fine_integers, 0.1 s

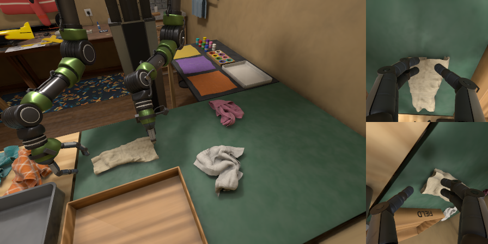R 515 -351 57, 0 50 -86, -74 58 34, 54, tips 0 -36 145, 12 35 146, -12 35 147. L 504 -57 73, -1 0 -100, 100 0 -1, 30, tips 0 24 146, 12 -23 147, -12 -23 147. Base. Camera 985 -63 600, -69 21 -70, 32 95 -4
51522,-35078,5704,-11541,25974,7021,5416,0,-3613,14513,1152,3527,14634,-1152,3501,14670,50449,-5743,7282,-22194,-22173,60,2968,0,2380,14558,1152,-2293,14654,-1152,-2303,14654,0,0,0

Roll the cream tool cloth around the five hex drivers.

51576,-34638,5790,-11969,26143,6869,6881,0,-4413,14512,1152,4327,14634,-1152,4301,14670,50420,-6083,7263,-22119,-22098,205,4854,0,3680,14558,1151,-3543,14654,-1151,-3553,14654,5,25,2
